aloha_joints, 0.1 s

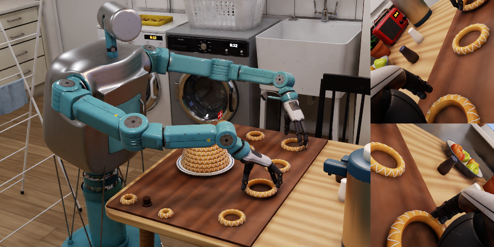R joints 91 10 -73 44 73 -50 -5, 742 -68 36, 2 2 -100, 81 58 3, 92, tips 15 -6 125, 21 100 126, 4 102 126. L joints 88 36 -66 48 93 -58 -37, 723 298 47, 3 -2 -100, -77 64 -3, 96, tips 15 11 123, 21 -105 124, 4 -105 126. Torso joints 164. Base. Camera 1327 -1434 881, -49 78 -39, 86 51 -5
[1.543, 0.624, -1.150, 0.830, 1.618, -1.009, -0.649, 1.00, 0.015, 0.011, 0.123, 0.021, -0.105, 0.124, 0.004, -0.105, 0.126, 1.586, 0.178, -1.276, 0.762, 1.279, -0.880, -0.092, 0.96, 0.015, -0.006, 0.125, 0.021, 0.100, 0.126, 0.004, 0.102, 0.126, 0.164, 0.000, 0.000, 0.000]

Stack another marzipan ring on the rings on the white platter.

[1.543, 0.625, -1.150, 0.832, 1.618, -1.009, -0.648, 1.00, 0.015, 0.011, 0.123, 0.021, -0.105, 0.124, 0.004, -0.105, 0.126, 1.623, 0.206, -1.290, 0.827, 1.283, -0.918, -0.041, 0.80, 0.015, 0.011, 0.127, 0.020, 0.089, 0.128, 0.004, 0.096, 0.126, 0.164, 0.000, 0.000, 0.000]
